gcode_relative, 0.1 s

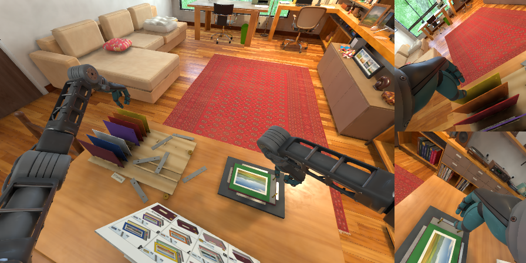R 585 -191 118, 2 0 -100, -5 -100 0, 19, tips 15 30 124, 24 63 125, 7 64 125, -10 40 66. L 666 598 192, -4 -1 -100, -100 -2 4, 20, tips 15 -29 124, 24 -64 126, 6 -64 125, -10 -41 66. Base. Camera 233 28 668, 62 24 -75, 36 -93 0

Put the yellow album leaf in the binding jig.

T1 G91 G1 X0.0 Y0.0 Z0.0 A0.0 B0.0 C0.0 S18.8
T2 G91 G1 X0.0 Y0.1 Z-5.0 A0.0 B0.0 C-0.5 S20.2
